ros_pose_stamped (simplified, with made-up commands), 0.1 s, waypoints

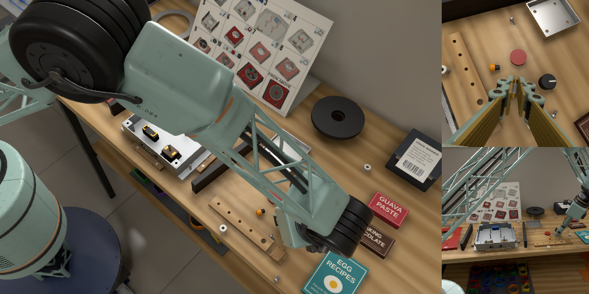R -166 -786 29, 42 5 -91, 13 -99 0, 8. Base. Camera -534 -585 947, 54 -6 -84, -12 -99 0
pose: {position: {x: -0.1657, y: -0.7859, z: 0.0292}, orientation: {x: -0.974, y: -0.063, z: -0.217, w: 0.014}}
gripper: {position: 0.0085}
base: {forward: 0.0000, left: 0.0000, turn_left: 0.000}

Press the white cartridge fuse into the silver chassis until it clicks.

pose: {position: {x: -0.1534, y: -0.7672, z: 0.0992}, orientation: {x: -0.974, y: -0.064, z: -0.216, w: 0.013}}
gripper: {position: 0.0000}
base: {forward: -0.0001, left: 0.0002, turn_left: 0.000}
